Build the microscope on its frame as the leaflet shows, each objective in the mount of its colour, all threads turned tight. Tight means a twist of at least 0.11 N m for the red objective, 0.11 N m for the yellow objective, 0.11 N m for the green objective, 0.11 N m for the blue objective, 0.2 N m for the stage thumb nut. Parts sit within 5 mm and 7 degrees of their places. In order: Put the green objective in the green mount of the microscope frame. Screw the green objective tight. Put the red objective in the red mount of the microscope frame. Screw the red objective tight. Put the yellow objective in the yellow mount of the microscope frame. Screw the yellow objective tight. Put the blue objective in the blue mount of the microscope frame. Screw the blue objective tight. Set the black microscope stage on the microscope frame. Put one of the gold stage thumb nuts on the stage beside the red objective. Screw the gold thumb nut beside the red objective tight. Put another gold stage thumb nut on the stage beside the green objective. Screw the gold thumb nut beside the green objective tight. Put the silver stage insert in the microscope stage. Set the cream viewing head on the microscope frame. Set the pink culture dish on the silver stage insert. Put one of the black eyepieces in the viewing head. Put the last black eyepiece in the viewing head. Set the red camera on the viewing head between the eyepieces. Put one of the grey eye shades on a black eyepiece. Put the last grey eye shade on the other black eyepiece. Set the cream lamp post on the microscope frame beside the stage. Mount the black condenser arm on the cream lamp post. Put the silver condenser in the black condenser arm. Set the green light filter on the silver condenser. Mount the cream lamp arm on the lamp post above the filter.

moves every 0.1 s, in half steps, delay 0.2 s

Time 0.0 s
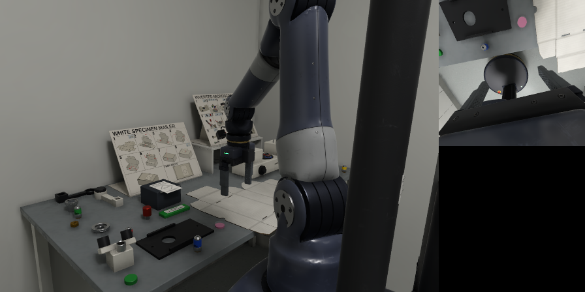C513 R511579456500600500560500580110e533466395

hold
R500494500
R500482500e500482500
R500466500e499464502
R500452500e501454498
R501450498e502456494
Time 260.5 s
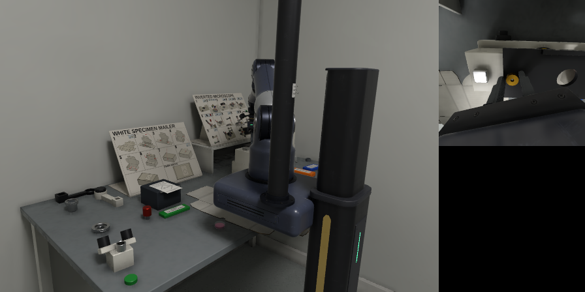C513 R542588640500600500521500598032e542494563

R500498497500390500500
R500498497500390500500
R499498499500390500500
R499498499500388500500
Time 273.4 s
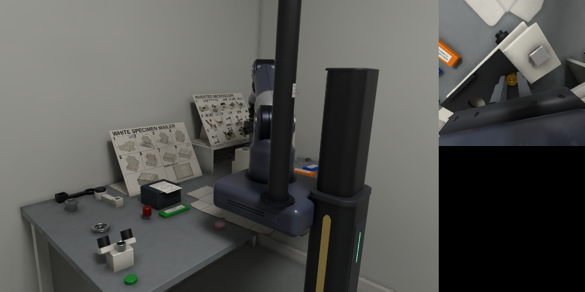C513 R543589640500600500408500460024e542494563

hold
hold
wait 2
R499498499
hold
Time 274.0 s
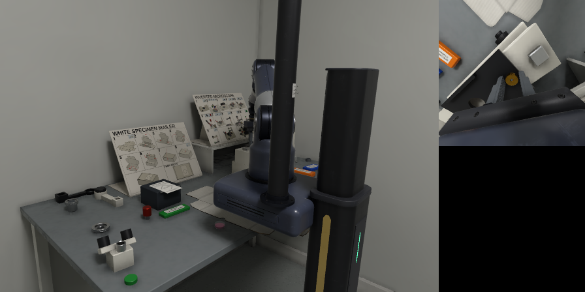C513 R543589640500600500408500461033e542494563

hold
hold
R497476494500496500500
R491454487500492500506
R470448465500484500500
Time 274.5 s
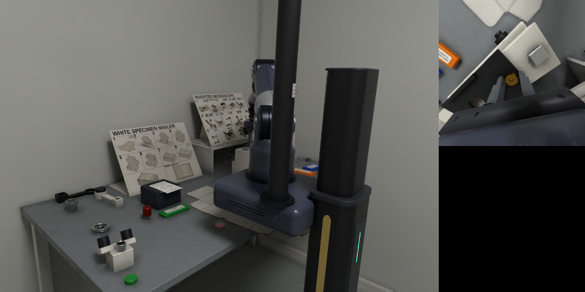C513 R542587640500600500408500460033e542493563

R450460440500478500508
R437472425500474500500
R431482419500472500506
R427490418500472500500
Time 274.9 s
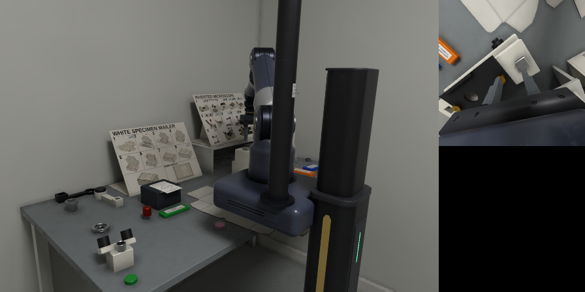C513 R533578629500600500415500447044e537480554

R429494416500472500505
R430500418500472500500
R430502418499472501506
R427504418499470501500
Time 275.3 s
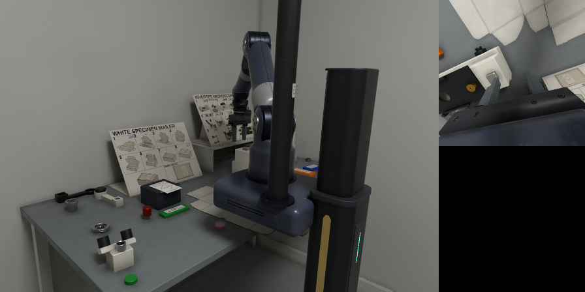C513 R517577611500600501428501430055e530469543

R428506419500472500505
R430508418500472500500
R430508418499472501506
R430508418499472501500
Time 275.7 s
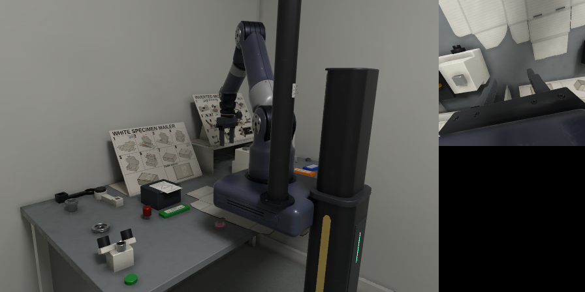C513 R502579594500600501445501417066e522462534

R428510419500472500500
R428512419500472500500
R431512419499472501500
R433512421499472501500
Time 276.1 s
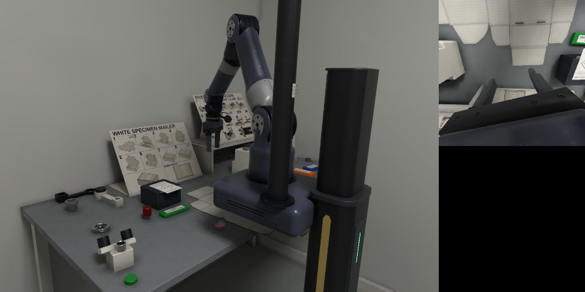C513 R486581576500600501464501407072e515459526

R430514421499472501500
R430514421499472501500
R431514419500472500500
R430516418500472500500
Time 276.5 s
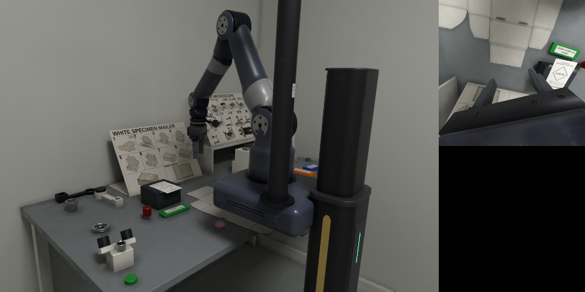C513 R471584558500600500485500401072e506459519

R430518421499472501500
R430518421499472501500
R430516421499472501500
R431518419499472501500
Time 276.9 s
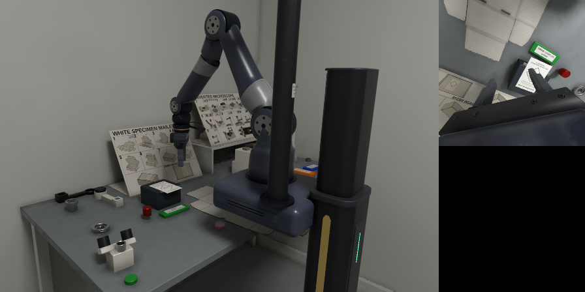C513 R456588541500600500506500400072e497460512

R431518422499472501500
R430520421500472500500
R433520423500472500500
R434522422499472501500
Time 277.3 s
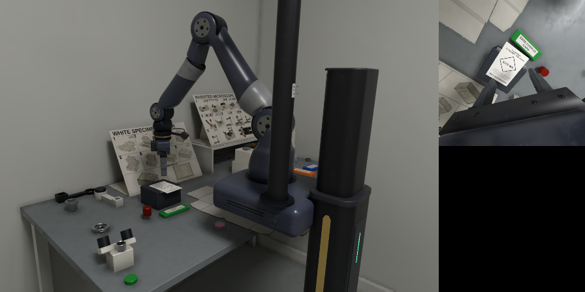C513 R441592523500600500527500404072e486465504

R434522422499472501500
R433522423499472501500
R431524422499472501500
R433524423499472501500
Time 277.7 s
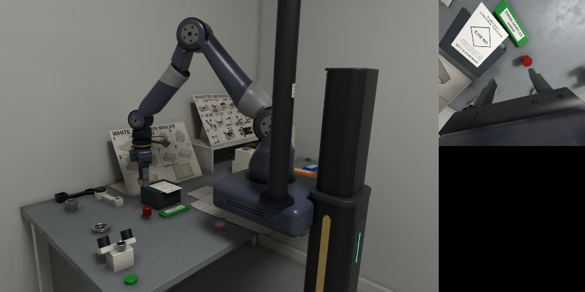C513 R426598506501600500547500412072e476471495

R434526422499472501500
R434530422500472503500
R437532428501474501500
R446534438500478500500
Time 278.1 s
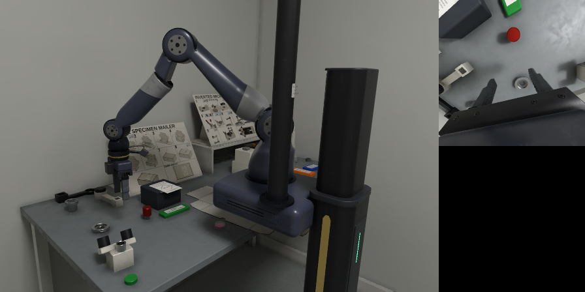C513 R411604488500600500565500424072e466481486

R457534450499482501500
R476524471499490501500
R492514488
R500506497
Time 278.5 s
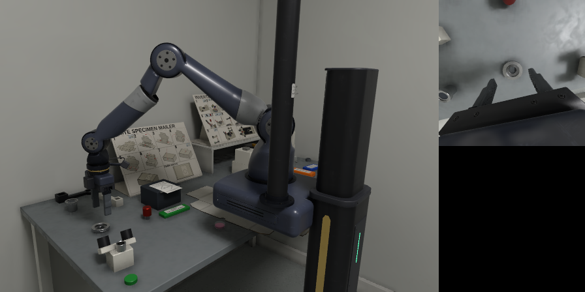C513 R401611478500600500574500433072e460491480

hold
R501498501
hold
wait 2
R504498502
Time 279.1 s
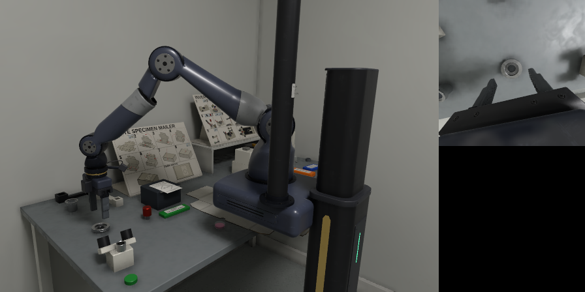C513 R401612477500600500574500433072e459492480

R506498503
hold
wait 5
R501518499
R501536499
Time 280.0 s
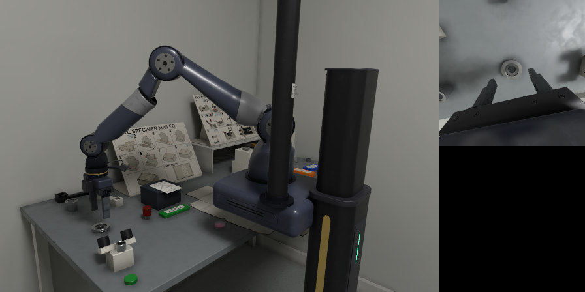C513 R401612478500600500574500433072e459491480

R500542500
R500538500
R500534500
R501526499
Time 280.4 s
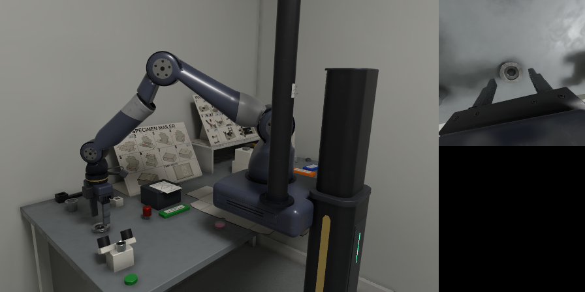C513 R401619477500600500574500433072e456497480

R503514500
hold
hold
R503498500500500500495
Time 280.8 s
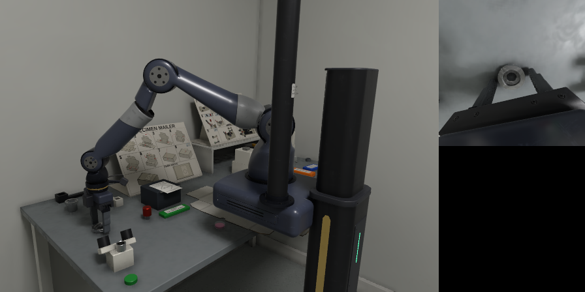C513 R401624477500600500574500433072e455500480

hold
R501498501500500500495
R501498501500500500495
hold
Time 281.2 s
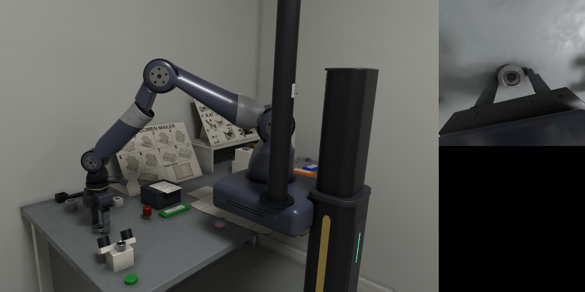C513 R401624477500600500574500433066e455500480

R501498499500500500495
hold
R503498500500500500495
hold
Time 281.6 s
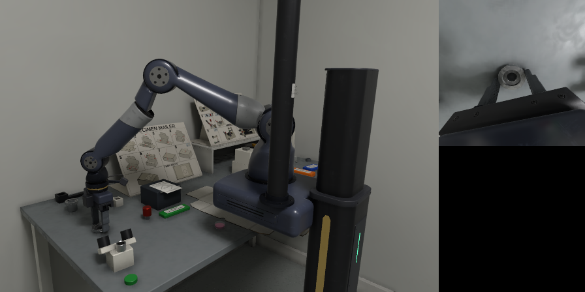C513 R401624477501600500574500433057e455500480

R501498501499500501495
R501498501499500501504
hold
hold
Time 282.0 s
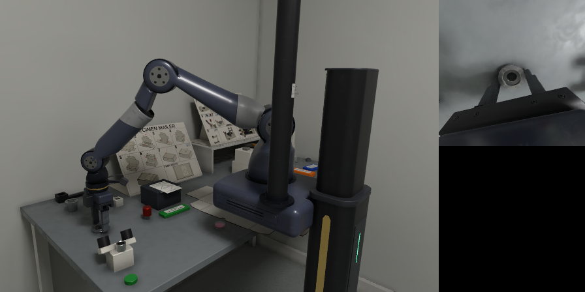C513 R401624478500600499574499433056e455500480

R504472502
R507444507501498501500
R522426526501494501500
R538426547500494500500
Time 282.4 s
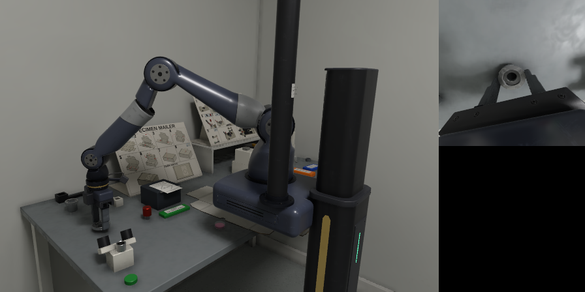C513 R401619478500600500574500433056e457495480

R548432564499494499500
R555442572500492497500
R559452576501492499500
R560458578500492500500
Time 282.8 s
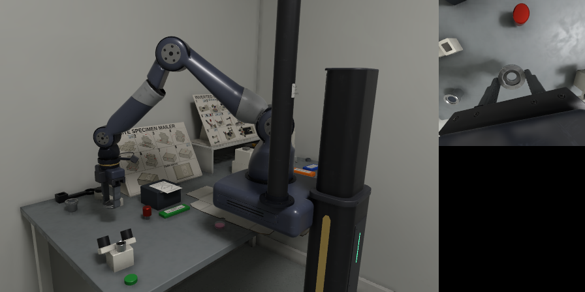C513 R411604491500600499578500437056e466481488

R560464580500494500500
R562466582501494499500
R562468582501492499500
R562470582500492500500
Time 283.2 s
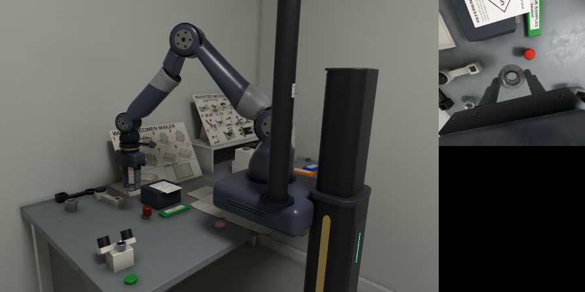C513 R423596508500600500581500442056e475472497

R562474582500494500500
R563474583500494500500
R563476583501492499500
R563478583501492499500
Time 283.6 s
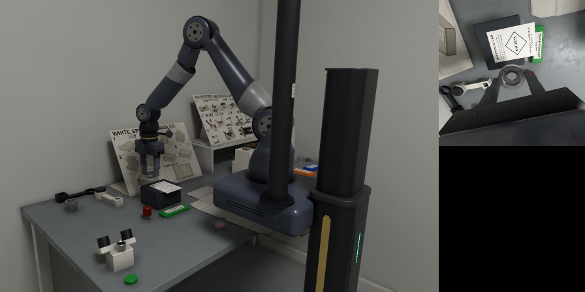C513 R436591526500600499584500446056e485466506

R563480583500492500500
R564480582500494500500
R562482579501494499500
R556484573501494499500
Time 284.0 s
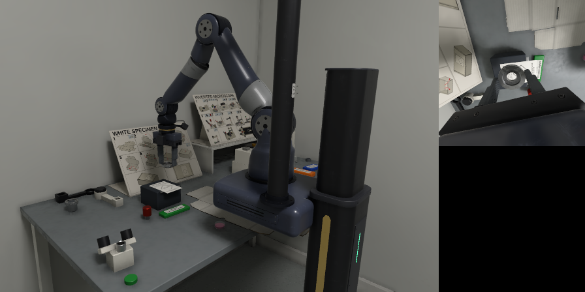C513 R449586545500600499587500451056e494463514

R543488556
R529492538500498500500
R515496519
hold
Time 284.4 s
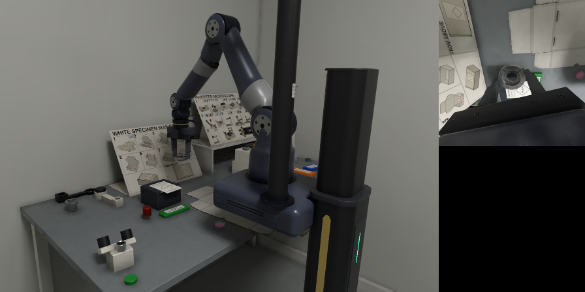C513 R459584557500600499589500454056e500462519

hold
hold
hold
hold
